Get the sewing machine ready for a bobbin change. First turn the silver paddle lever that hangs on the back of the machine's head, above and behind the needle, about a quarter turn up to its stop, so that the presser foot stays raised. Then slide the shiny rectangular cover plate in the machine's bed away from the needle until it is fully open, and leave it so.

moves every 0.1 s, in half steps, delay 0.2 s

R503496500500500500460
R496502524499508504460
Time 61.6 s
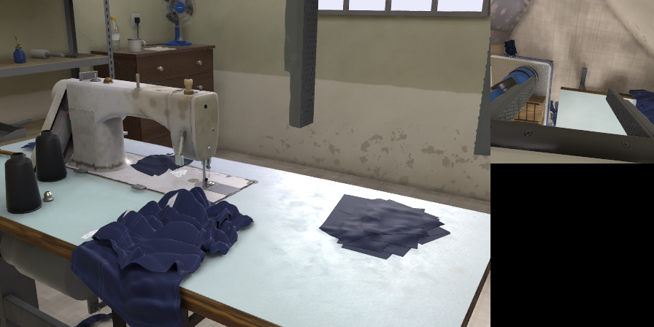C518 R527525342501600500417501556128

R485512558499522510460
R474520589499532516500
R469524604500534517500
R468524611502534518460
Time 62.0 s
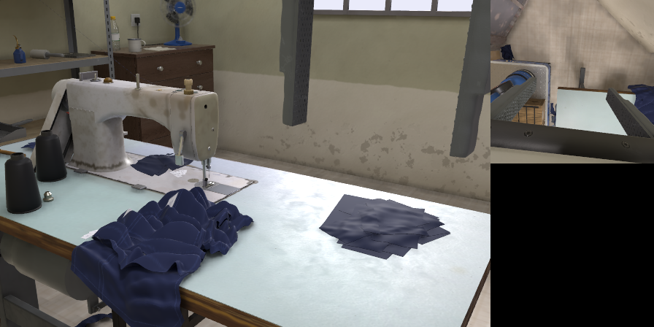C518 R524528351495600498425498566104

R466526612502536518460
R466524612502536518482
R466526612502536518500
R466526612502534518500
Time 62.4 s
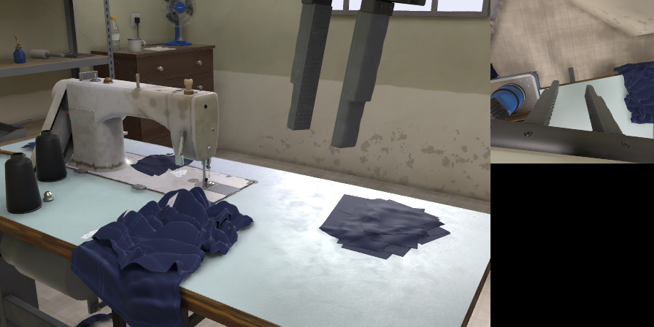C518 R518533370485599500441491580046

R468526614502534518500
R468526614500536517500
R468526614500536517500
R466528612502536518500
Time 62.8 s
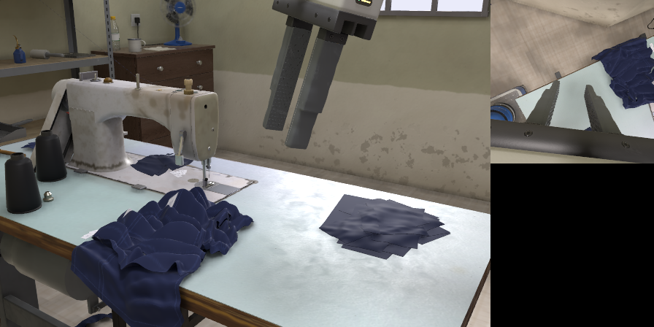C518 R510540395473596505466486593046

R465526614502536518500
R466526612502536518500
R465528614500534517500
R466526612502534518500
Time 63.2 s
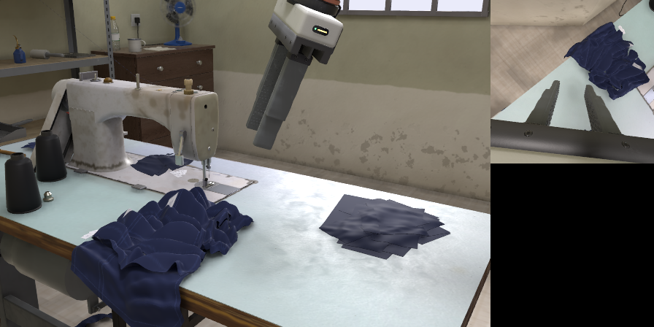C518 R503546418464593512491484598046

R466526615502536518500
R468528614502536518500
R466530612499536518500
R465530611499536518500
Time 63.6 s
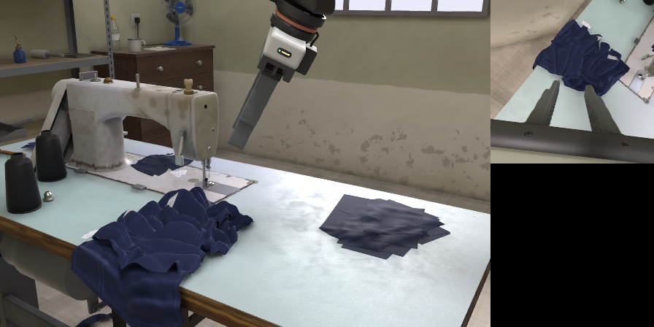C518 R497551437459589520513485598046

R464530612502536518500
R464530612502534518500
R465530611502536518500
R462534608500536517500
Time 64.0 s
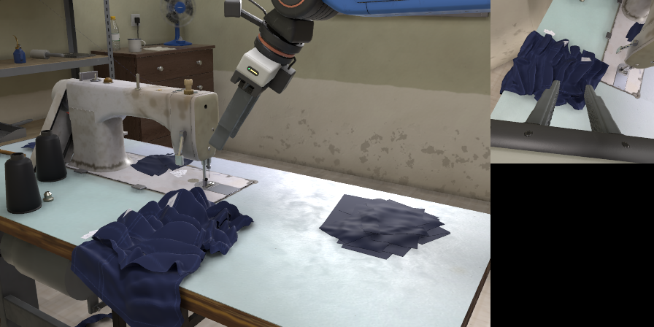C518 R489559462454583531541489591046

R461536604500536517500
R463536592499534518500
R467532577500534520500
R477522550502526516500
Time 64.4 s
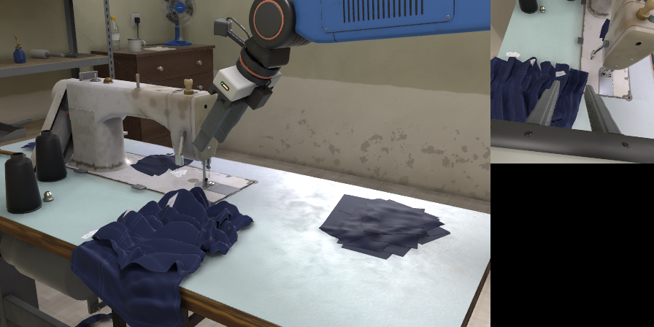C518 R481567483454579541563496578046

R489510523502514507500
hold
R501494499
R500496500
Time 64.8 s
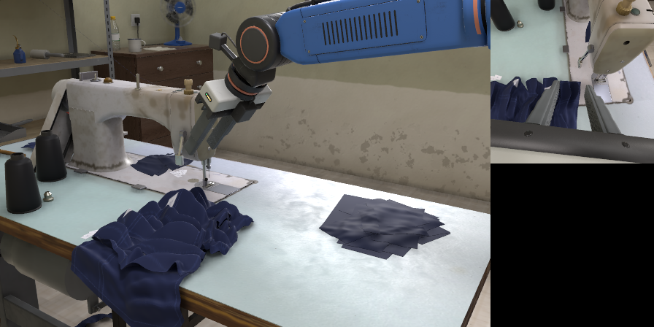C518 R478570489454576547572500570046

R497500503501500501500
R485516519507502507500
R471532533511506511500
R464542543514506514500
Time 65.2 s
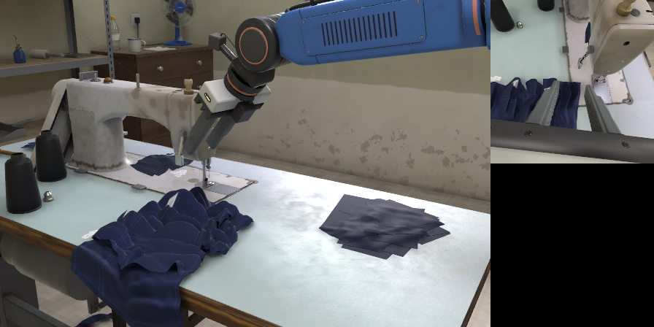C518 R477571490454575548572500570046

R462538544514506514500
R468534542514506514500
R469530537511504511500
R475526531509502508500
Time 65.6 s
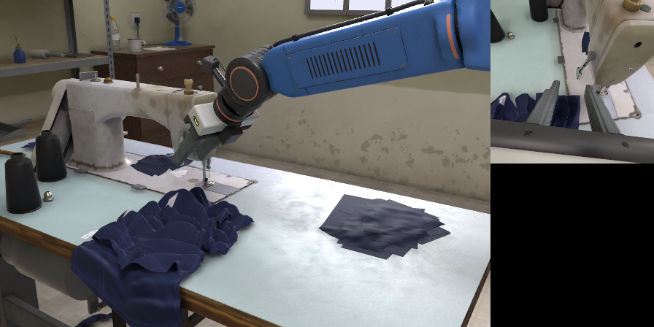C518 R470579498450566556575500566046

R478522529
R481518520
R482510510
R483502492
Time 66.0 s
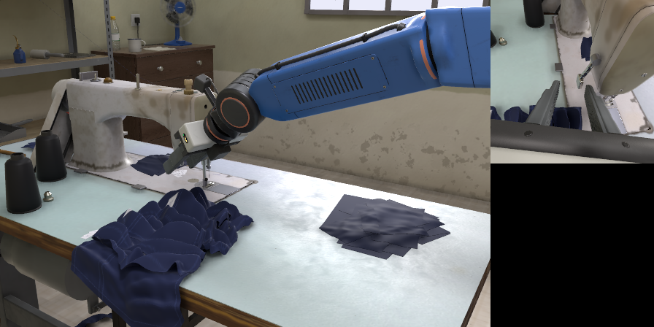C518 R464585504448561560576500565046

R481492479
R481480471
R480474469
R481464471
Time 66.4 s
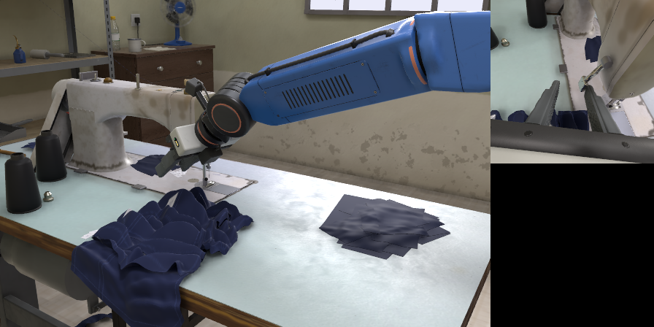C518 R461586502449561560576500565046

R485460475
R488456480
R493454485
R496458490
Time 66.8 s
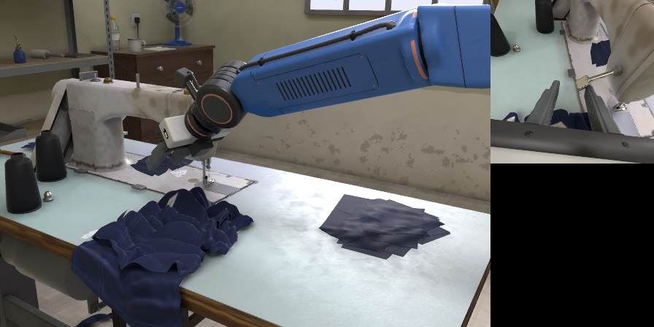C518 R457579497449561560576500565046

R499466496
R501478501
hold
R501488501
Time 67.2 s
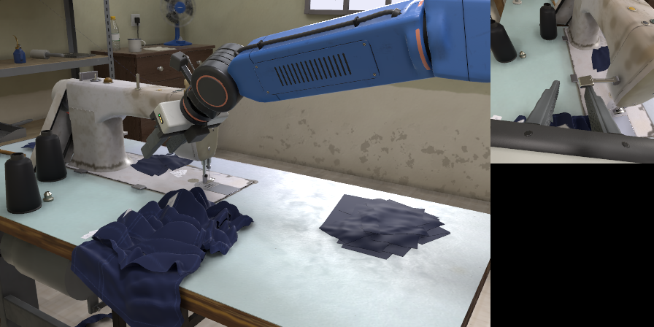C518 R456574495449561560576500565046

hold
R501488501501500501460
R521492495501498499460
R551498488500496497460
R579510496496492493500
R592524517490486490500
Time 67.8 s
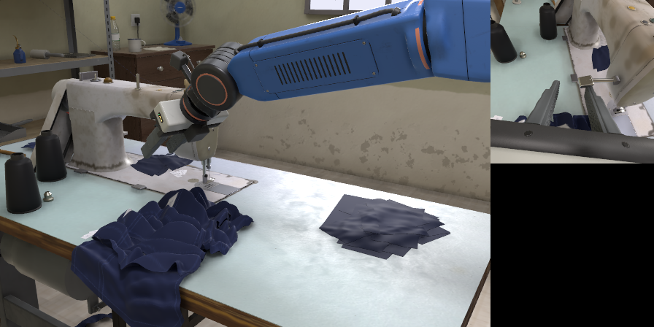C518 R457574495449562559576500565046

R591532541487482485478
R583536555486480483500
R570544565484480482500
R558550573486482483500
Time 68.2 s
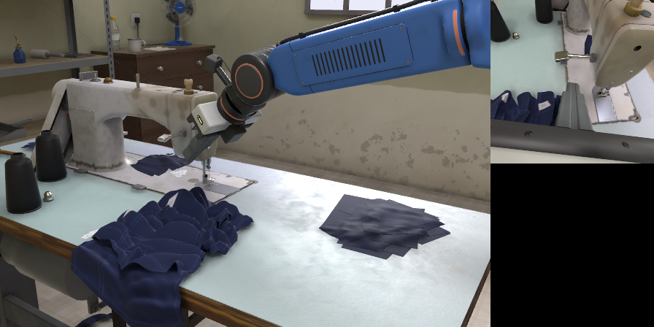C518 R475579499448569551569499573000

R542556569487484485500
R528562558490486487500
R515558539493490493500
R506548523
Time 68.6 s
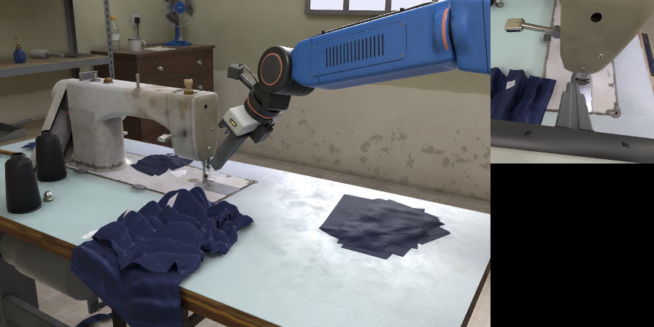C518 R485588510450578538560499580000

R503534508
R501526501
R501518499
hold
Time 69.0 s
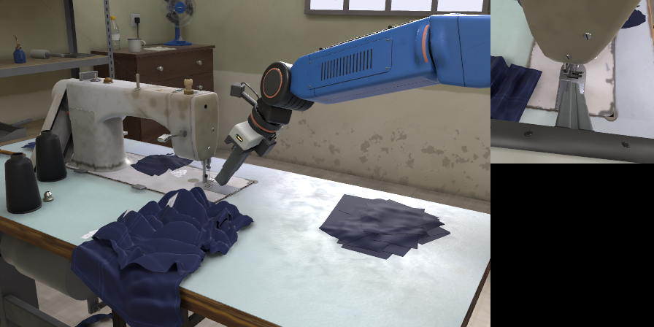C518 R486599516451580533556500583000

R503506500499500499500
hold
hold
R510506496
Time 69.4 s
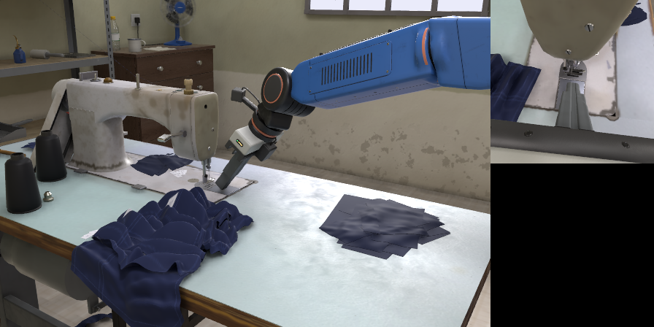C518 R486600516451580534556500583000

R520506488
R531506480
R538506475
R541506473
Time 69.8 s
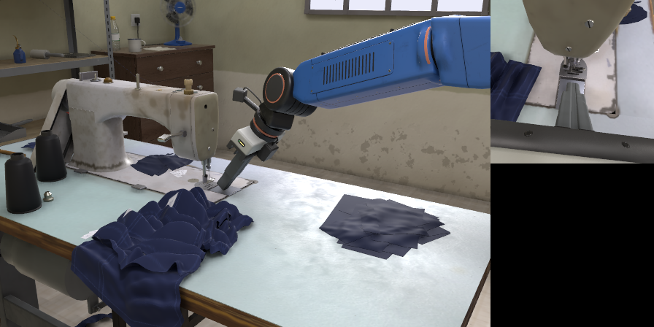C518 R488600515450580534556500583000

R539506474
R531506480
R522506486
R514506491
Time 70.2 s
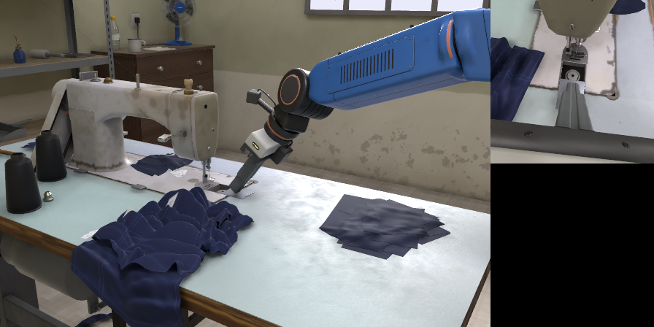C518 R496600510450580534556500583000

hold
hold
hold
hold
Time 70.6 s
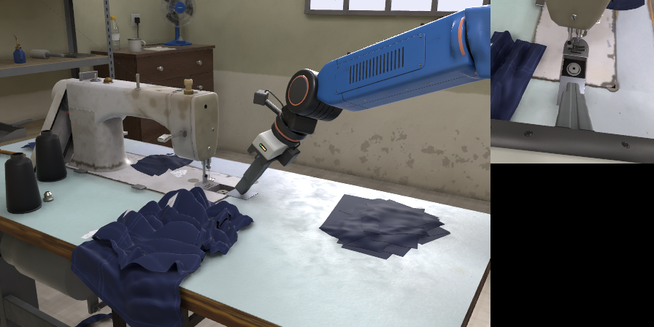C518 R498600508450580534556500583000

R506480497499500499540
R510450496499500499540
R518416490499500499540
R525402485499500499540
R532398478500500500540
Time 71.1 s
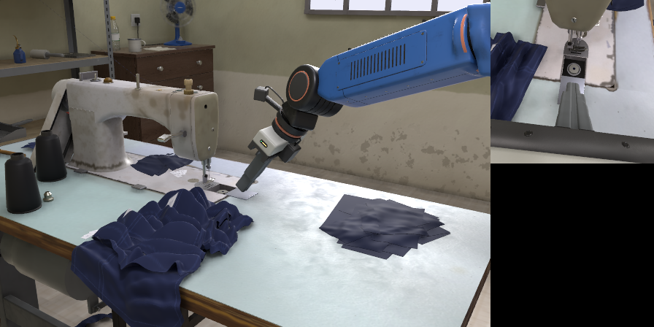C518 R499595508451580534556500583000

R536408477500500500540
R527438484500500500540
R511474494500500500540
R501498501500500500536
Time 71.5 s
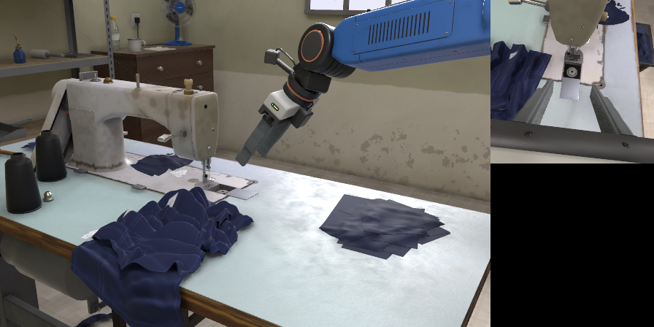C518 R505576504451580534556500583092

hold
R503496500
hold
hold
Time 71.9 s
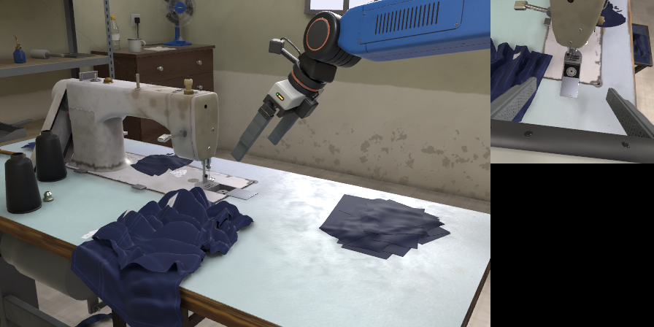C518 R505575503451580534556500583128

R503494500
hold
hold
R503496500
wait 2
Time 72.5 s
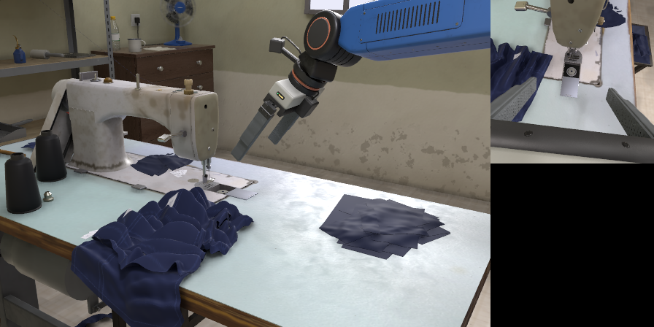C518 R505575503451580534556500583128

R503496500
hold
hold
hold
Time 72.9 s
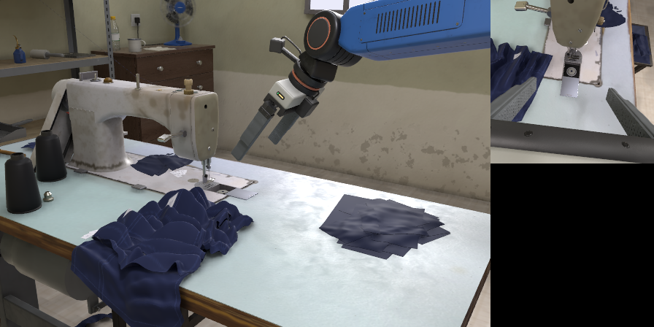C518 R505575503451580534556500583128

hold
hold
hold
hold
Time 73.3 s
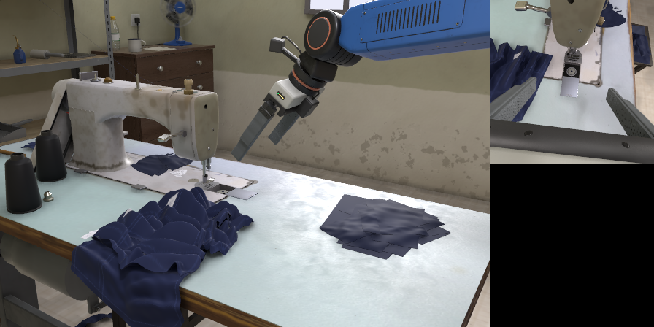C518 R505575503451580534556500583128

done
